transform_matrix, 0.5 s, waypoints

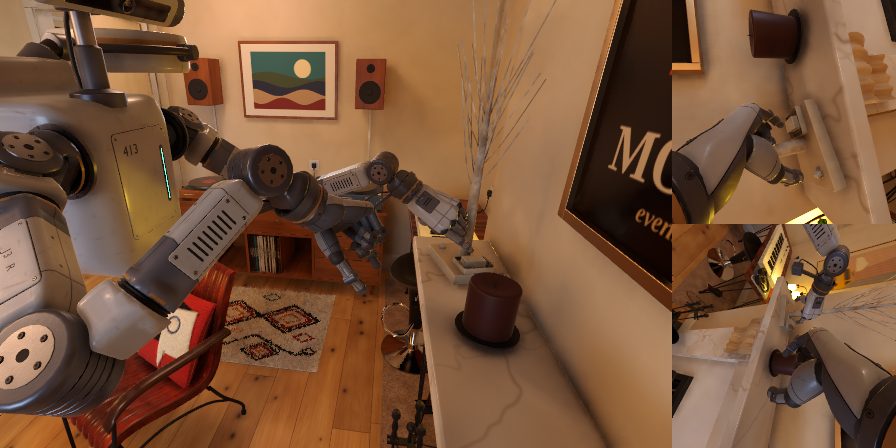R 495 -96 138, 56 -14 -81, 26 96 2, 36, tips 15 11 124, 15 82 125, 6 44 74, -10 40 66, -21 39 59. L 668 187 74, 56 44 -71, -60 80 3, 53, tips 15 0 125, 15 -93 126, 7 -44 74, -10 -40 66, -21 -39 60. Camera 512 -558 408, -13 91 -39, 99 14 1
right matrix: -0.782 0.265 0.565 0.495 0.224 0.964 -0.142 -0.096 -0.582 0.015 -0.813 0.138; gripper: 0.036; thumb: 0.015 0.011 0.124; index: 0.015 0.082 0.125; middle: 0.006 0.044 0.074; ring: -0.010 0.040 0.066; little: -0.021 0.039 0.059
left matrix: -0.578 -0.596 0.558 0.668 -0.406 0.803 0.437 0.187 -0.708 0.026 -0.706 0.074; gripper: 0.053; thumb: 0.015 0.000 0.125; index: 0.015 -0.093 0.126; middle: 0.007 -0.044 0.074; ring: -0.010 -0.040 0.066; little: -0.021 -0.039 0.060

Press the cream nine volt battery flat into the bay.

right matrix: -0.782 0.265 0.565 0.494 0.224 0.964 -0.143 -0.096 -0.582 0.015 -0.813 0.137; middle: 0.006 0.044 0.073; ring: -0.010 0.040 0.065
left matrix: -0.639 -0.377 0.671 0.663 -0.259 0.926 0.273 0.213 -0.724 0.001 -0.689 0.066; middle: 0.007 -0.044 0.073; ring: -0.010 -0.039 0.065
